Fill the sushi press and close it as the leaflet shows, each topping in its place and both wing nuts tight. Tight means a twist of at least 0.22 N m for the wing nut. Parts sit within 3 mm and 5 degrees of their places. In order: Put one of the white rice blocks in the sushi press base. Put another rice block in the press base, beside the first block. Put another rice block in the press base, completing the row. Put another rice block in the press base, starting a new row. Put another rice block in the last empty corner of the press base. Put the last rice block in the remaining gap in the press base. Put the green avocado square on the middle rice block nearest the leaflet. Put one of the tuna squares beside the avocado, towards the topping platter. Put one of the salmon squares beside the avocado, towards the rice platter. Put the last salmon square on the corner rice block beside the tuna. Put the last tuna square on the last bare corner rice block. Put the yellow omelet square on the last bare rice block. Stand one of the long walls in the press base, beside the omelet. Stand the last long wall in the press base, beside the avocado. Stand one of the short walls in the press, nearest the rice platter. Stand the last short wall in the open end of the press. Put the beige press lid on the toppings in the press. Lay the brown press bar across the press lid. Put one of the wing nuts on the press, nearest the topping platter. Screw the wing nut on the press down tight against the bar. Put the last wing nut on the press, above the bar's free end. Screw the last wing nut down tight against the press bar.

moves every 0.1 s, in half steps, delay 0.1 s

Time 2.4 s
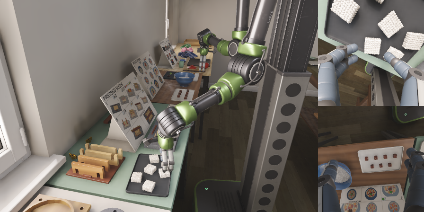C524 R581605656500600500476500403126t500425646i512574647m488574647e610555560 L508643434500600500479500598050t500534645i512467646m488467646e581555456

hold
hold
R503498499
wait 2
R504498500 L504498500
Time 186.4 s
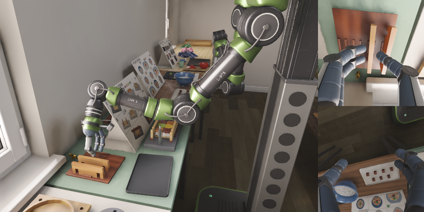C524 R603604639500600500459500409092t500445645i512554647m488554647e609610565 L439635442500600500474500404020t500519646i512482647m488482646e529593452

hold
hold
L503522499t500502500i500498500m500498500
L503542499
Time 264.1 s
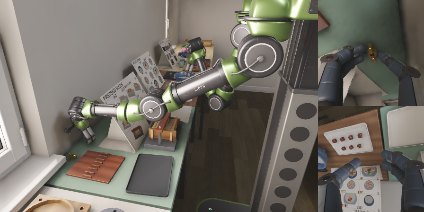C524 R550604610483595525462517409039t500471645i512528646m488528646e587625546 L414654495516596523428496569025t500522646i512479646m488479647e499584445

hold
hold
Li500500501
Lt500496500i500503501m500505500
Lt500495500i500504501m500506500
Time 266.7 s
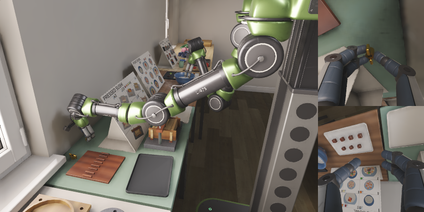C524 R550604610483595525462517409039t500471645i512528646m488528646e587625546 L415649492516596522428496569008t500513644i512485646m488489646e503590442

L577466420504512505500
L602456398506516506500
L623446387509518505500
L634436388507520504500
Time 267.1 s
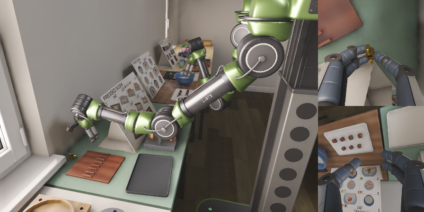C524 R550604610483595524462517409039t500471645i512528646m488528646e587625546 L427644480514596524433492573008t500513644i512485646m488489646e517606434

L641428399506518501500
L647420412504518500500
L652418431504518498500
L655418457504522498500
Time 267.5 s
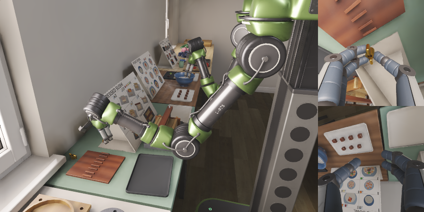C524 R550604610483595525462517409039t500471645i512528646m488528646e587625546 L449633465514595526440487579008t500513644i512485646m488489646e532617426

L649432509500528496500
L639448564498534496500
L623466613496538495500
L611480640493540496500
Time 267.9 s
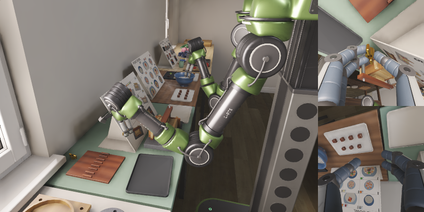C524 R550604610483595525462517409039t500471645i512528646m488528646e587625546 L472622467518595524452487587008t500513644i512485646m488489646e540621428

L603486654493540496500
L599490661493542496500
L598490663495542497500
L598490663494542499500
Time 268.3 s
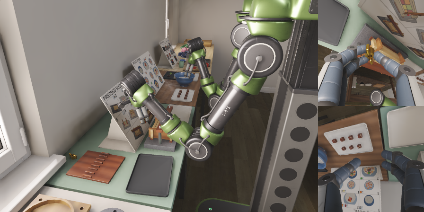C524 R550604610483595525462517409039t500471645i512528646m488528646e587625546 L488621491525596515473492596008t500513644i512485646m488489646e541620438

L598488663496542500500
L598488663496542500500
L598488658496540500500
L593488651496540500500
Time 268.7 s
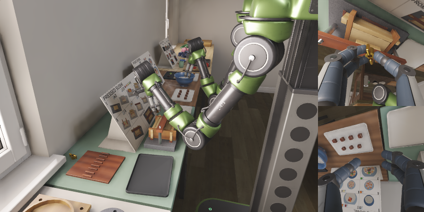C524 R550604610483595525462517409039t500471645i512528646m488528646e587625545 L503619517527596505495496600008t500513644i512485646m488489646e541616453

L579490628496534500500
L562492599497526501500
L539494559
L522496530500508500500
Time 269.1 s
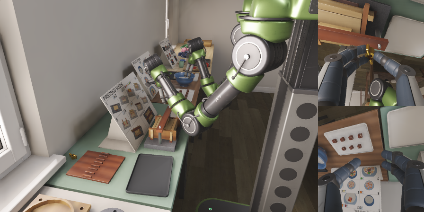C524 R550604610483595524462517409039t500471645i512528646m488528646e587625545 L514618537528596497513499599008t500513644i512485646m488489646e542611464

L508496510
hold
L503498499502500501500
hold
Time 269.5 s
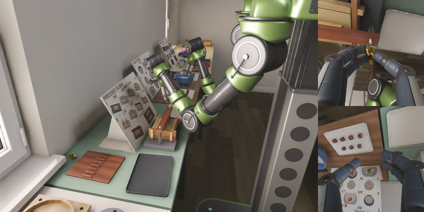C524 R550604610483595525462517409039t500471645i512528646m488528646e587625545 L516618539528596496516499599008t500513644i512485646m488489646e542610465

Lt500489496i500510497m500511496
hold
hold
hold
Re507492493 Le501492498
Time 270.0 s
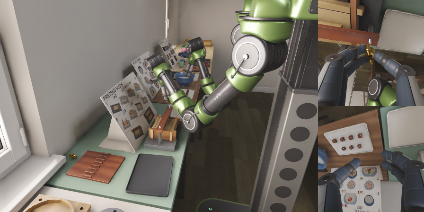C524 R550604610483595524462517409039t500471645i512528646m488528646e587625545 L516618539527596497516499599008t500513645i512486646m488489646e542610465

Re513486487 L501500498e503486495
R501500498e519482481 Le505482491
Re521478478 Le506478490
Re525476475 Le506476490
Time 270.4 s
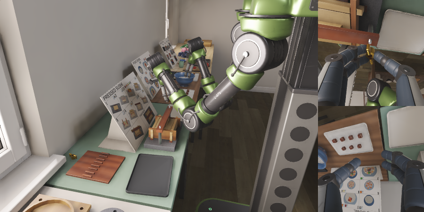C524 R550604610483595524462517409039t500471645i512528646m488528646e590622543 L516618539527596497515499599008t500513645i512486646m488489647e543608464

Re526470473 Le507472488
R502500497e528466470 Le508468486
Re531462468 Le509464485
Re533458466 Le509462485
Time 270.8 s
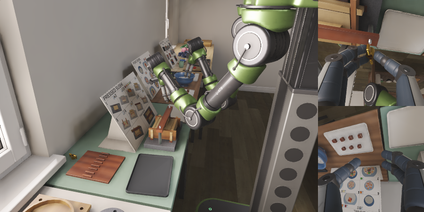C524 R550604610483596524462517409039t500471645i512528646m488528646e594617539 L516618539527596497516499599008t500513645i512486646m488489647e545603462

Re533454466 Le509458485
Re531450468 Le509456485
Re531448468 Le509454485
Re530446469 Le509454485
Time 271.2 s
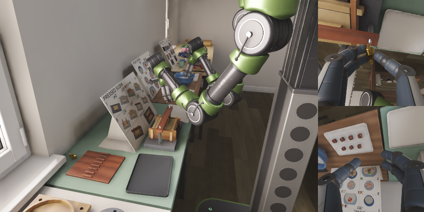C524 R550604610483596524462517409039t500471645i512528646m488528646e599610533 L516618539527596497516499599008t500513645i512486646m488489647e546596460

Re529446471 Le508452486
Re527446472 Le508452486
Re526444473 Le507452488
Re525444475 Le507450488
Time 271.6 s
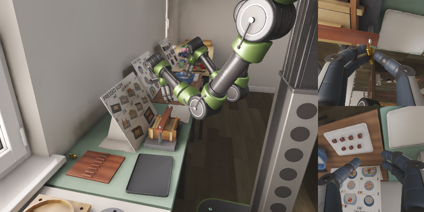C524 R550605610483596524462517409039t500471645i512528646m488528646e604601529 L516618540527596497516499599008t500513645i512486646m488489647e548589458

Re524442477 Le506450490
Re521442478 Le506448490
Re520442479 Le505448491
Re519442481 Le504448493
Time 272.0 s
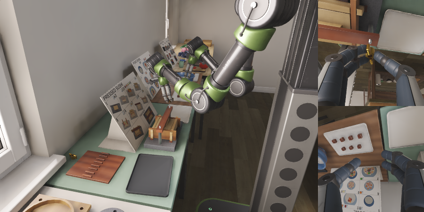C524 R550605610483596524462517409039t500471645i512528646m488528646e607592525 L516618539527596497516499599008t500513645i512486646m488489647e549581456

Re518442483 Le504448493
R502496497e517442484 Le503446495
Re514446485 Le503450495
Re512454488 Le502456497
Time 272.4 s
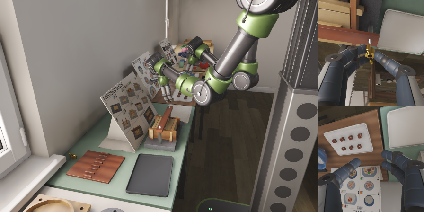C524 R550604610483596524462517409039t500471645i512528646m488528646e610583522 L516618539527596497516499599008t500513645i512486646m488489647e550573455

Re507462493 L500496496e501464498
Re506470494 Le500470500
R501496498
Re502482497 Le500482500
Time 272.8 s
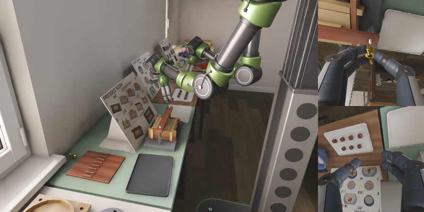C524 R550604610483595524462517409039t500471645i512528646m488528646e611577521 L516618539527596497516499599008t500513645i512486646m488489647e550568455

hold
hold
hold
hold
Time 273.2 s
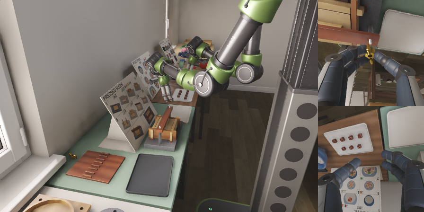C524 R550604610483596524462517409039t500471645i512528646m488528646e612576521 L516618539527596497515499599008t500513645i512486646m488489647e550566455

L502508497
L502518497
L503522495
L502518497
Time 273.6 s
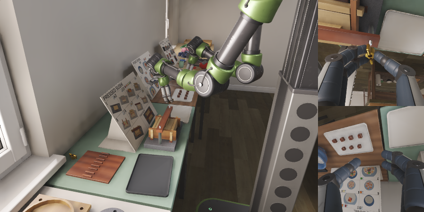C524 R550604610483595524462517409039t500471645i512528646m488528646e612576521 L516620539527596497515499599008t500513645i512486646m488489647e550566454

L501514498
L501510498
hold
hold
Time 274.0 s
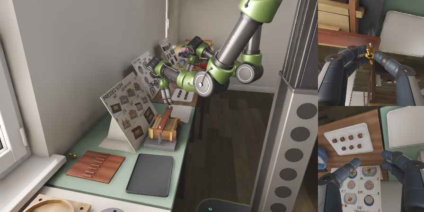C524 R550604610483595524462517409039t500471645i512528646m488528646e612576521 L516622539527596497515499599008t500513645i512486646m488489647e550566454

Li500510496
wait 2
L502500497502500501500
L502504497
L502508497503500502500
L502510497
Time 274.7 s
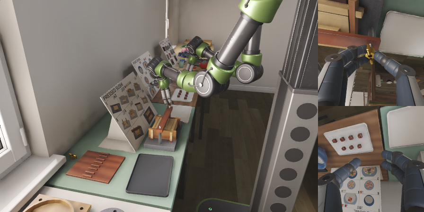C524 R550604610483595524462517409039t500471645i512528646m488528646e612576521 L516623539527596497516498599008t500513645i512486646m488489646e551567454

L502512497
L502512497
L501510498
hold
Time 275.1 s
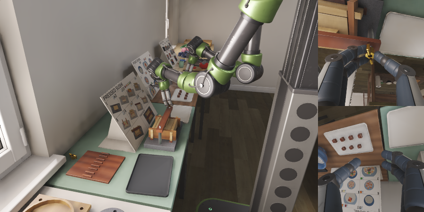C524 R550604610483595524462517409039t500471645i512528646m488528646e612576521 L516625539526596498516498599008t500513645i512486646m488489646e551567454

hold
hold
L502500497504500500500
L500500496509500501500
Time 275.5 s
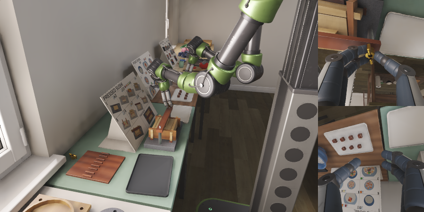C524 R550604610483595524462517409039t500471645i512528646m488528646e612576521 L516625539526597499515497599008t500513645i512487646m488490646e551567454

L500500496514498499500
L500500496514498499500
L500498496512498500500
hold
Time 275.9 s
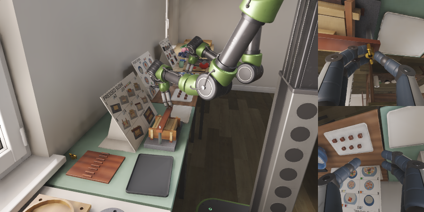C524 R550604610483595524462517409039t500471645i512528646m488528646e611576521 L516625539526596505515490598008t500514645i512487645m488490646e552568451

hold
hold
hold
L501500498500524500500
L500500500500548500500
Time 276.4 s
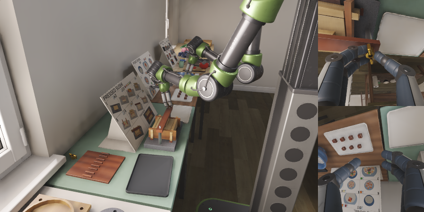C524 R550604610483595524462517409039t500471645i512528646m488528646e611576521 L516625539526596507515489598008t500514645i512487645m488490646e552568450

L502500501501574498500
L502500501501590498500
L502500501501602498500
L503500502501608498500
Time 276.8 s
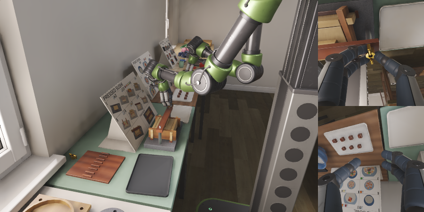C524 R550604610483595525462517409039t500471645i512528646m488528646e611576521 L516625539527596496551490585008t500514645i512487645m488491646e545562461

L503498502501610498500
L503498502501608498500
L503498502501598498500
L503498502499586497500
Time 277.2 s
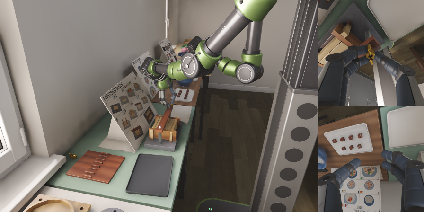C524 R550604610483595525462517409039t500471645i512528646m488528646e611576521 L516626539520596482590489543008t500514645i512487645m488491646e537548476

L504498500498560499500
L503498499500534500500i500507497m500508497
hold
hold
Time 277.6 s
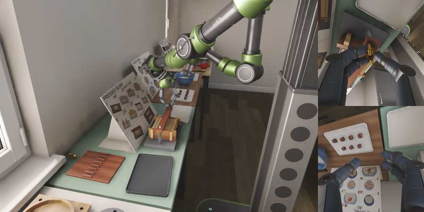C524 R550604610483595524462517409039t500471645i512528646m488528646e611576521 L516626539514596476599489513008t500514645i512487645m488491646e534538484

hold
hold
Lt500490496i500506498m500506498
Lt500497499i500502499m500502499
Lt500501500i500499500m500499500
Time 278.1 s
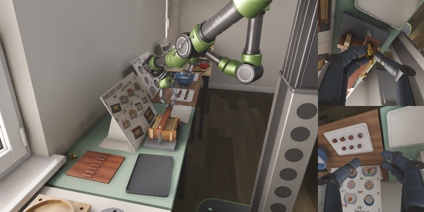C524 R550604610483595524462517409039t500471645i512528646m488528646e612576521 L516626539514596476599489512010t500515646i512486645m488490646e534538484

Lt500502500i500498500m500498500
Lt500503500i500497500m500497500
Lt500504500i500496500m500496500
Lt500512500i500487501m500484500
Lt500519500i500479501m500476500
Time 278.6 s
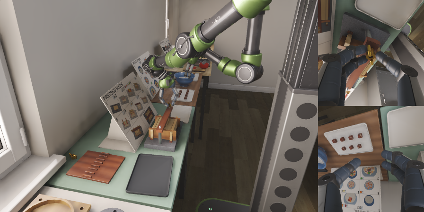C524 R550604610483596524462517409039t500471645i512528646m488528646e612576521 L516626540514596476599489511021t500521646i512481645m488484646e534538485

Lt500517500i500482501
Li500489501m500488500
hold
Li500499500
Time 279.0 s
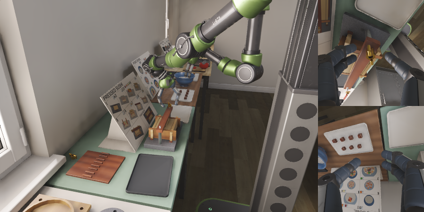C524 R550604610483595524462517409039t500471645i512528646m488528646e612576521 L516626539514596476599489512056t500537646i512464647m488464647e535538484

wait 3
L499498497503496502500
L499498495509492505500
L496498491512488507500
L496496488515486509500
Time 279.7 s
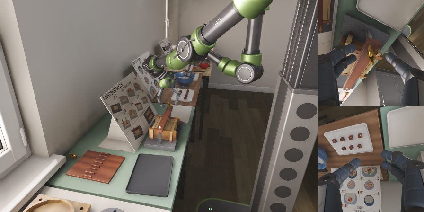C524 R550604610483596524462517409039t500471645i512528646m488528646e612576521 L516626539512597480599491514056t500537646i512464647m488464647e537544480

L494496487517482510500
L493496489518480513500
L493496489519480514500
L491496488521478515500
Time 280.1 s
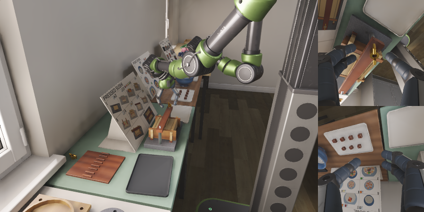C524 R550604610483595524462517409039t500471645i512528646m488528646e612576521 L514625538507599490597495524056t500537646i512464647m488464647e542555470

L492498471517472515500
L492498455513466513500
L487498448509466508500
L479498450506468506500
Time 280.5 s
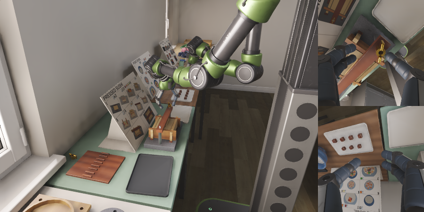C524 R550604610483595524462517409039t500471645i512528646m488528646e612576521 L512625533501600499592500539056t500537646i512464647m488464647e548564458

L469498462503470502500
L461500479500470500500
L461500495500470500500
L465500511500470500500t500496499
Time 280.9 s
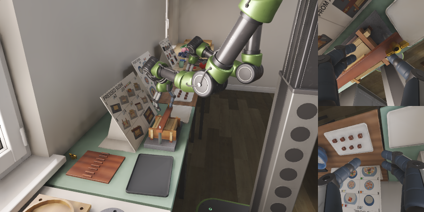C524 R550604610483595524462517409039t500471645i512528646m488528646e611576521 L508625529501600499584500554059t500540646i512464647m488464647e548566454

L476498528501470503500
L493498538501470503500
L514498539500470500500t500499500
L530498535500470500500
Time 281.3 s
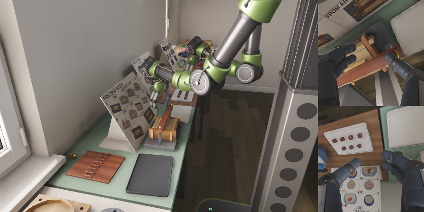C524 R550604610483595524462517409039t500471645i512528646m488528646e611576521 L505625533500600500575500567053t500534645i512464647m488464647e547565456

L543498522500470500500t500502501
L554500507502470501500t500504501
L555500487502470501500t500505501
L554502470502472501500t500505501
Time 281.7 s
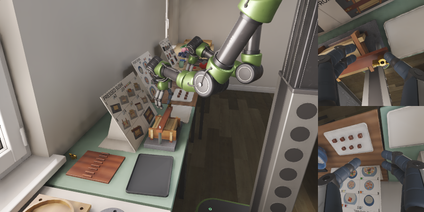C524 R550604610483596524462517409039t500471645i512528646m488528646e612576521 L512625536500600500562500578054t500535645i512464647m488464647e552568453

L542500455500472500500
L528502447500472500500t500503500
L507500446500472500500
L491500450500472500500
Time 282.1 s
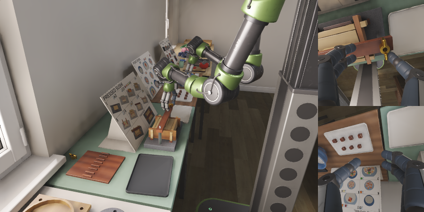C524 R550604610483595524462517409039t500471645i512528646m488528646e612576521 L517625530500600500549500587060t500542646i512464647m488464647e559572444

L475500464500472500500t500497499
L467500477500470500500
L464500497499470502500t500494499
L463498515499470502500t500495500
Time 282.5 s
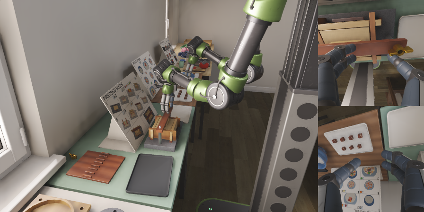C524 R551604610483595524462517409039t500471645i512528646m488528646e611576521 L513626525500600500535500594058t500539645i512464647m488464647e560573441

L474500531500470500500
L489500540500470500500
L511500544500470500500
L529498541501470503500t500503501
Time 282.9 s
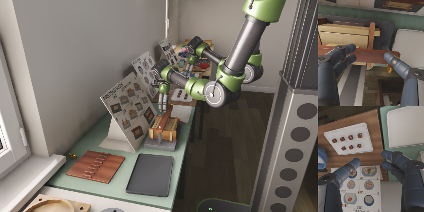C524 R550604610483595524462517409039t500471645i512528646m488528646e611576521 L510626530501600500519500598052t500534645i512464647m488464647e558572444

L546498528501470503500t500504501
L556498516502470501500t500505501
L559500496500472500500t500504500
L555500482500472500500t500503500
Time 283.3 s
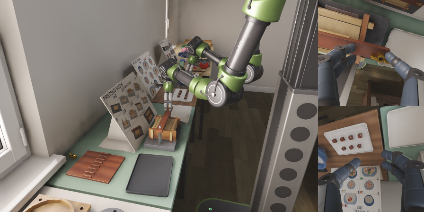C524 R550604610483595524462517409039t500471645i512528646m488528646e612576521 L517626534500600500503500600057t500538646i512464647m488464647e562573443

L542500465500478500500t500502500
L527500456500486500500
L506500452t500499499
L490500454t500497499
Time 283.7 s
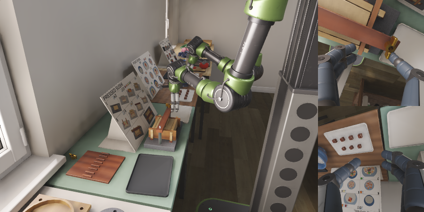C524 R550604610483595524462517409039t500471645i512528646m488528646e611576521 L522626529500600500493500600061t500543646i512464647m488464647e567575437

L486500466t500495499
Lt500494500
Lt500494500
Lt500495500
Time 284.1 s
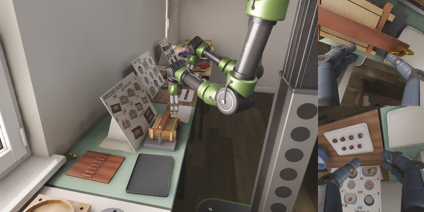C524 R550604610483595524462517409039t500471645i512528646m488528646e611576521 L520626525500600500493500600058t500539645i512464647m488464647e567575434

Lt500496500
hold
Lt500497500
L498498496t500498500
L484498495
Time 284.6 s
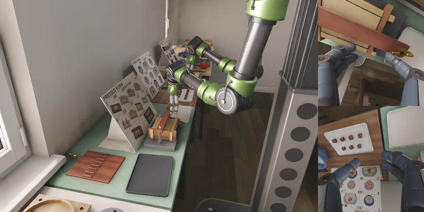C524 R550604610483595524462517409039t500471645i512528646m488528646e611576521 L520626525500600500493500600055t500536645i512464647m488464647e567575434

L470500496t500499500
L460500504
L460500515t500501500
L468500530
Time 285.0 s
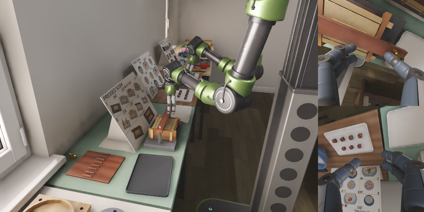C524 R550604610483595524462517409039t500471645i512528646m488528646e611576521 L515626525500600500493500600053t500534645i512464647m488464647e565574437

L480500540t500503500
L498498546t500504500
L516498543t500505500
L534498533t500505500
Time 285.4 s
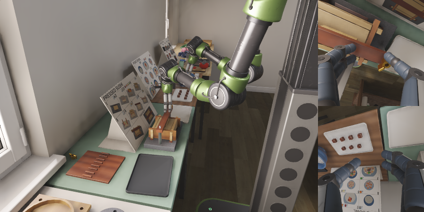C524 R550604610483595524462517409039t500471645i512528646m488528646e611576521 L513626532500600500493501600054t500535645i512464647m488464647e562573442

L544498520t500505500
L548500501
L547500484t500503501
L536500468
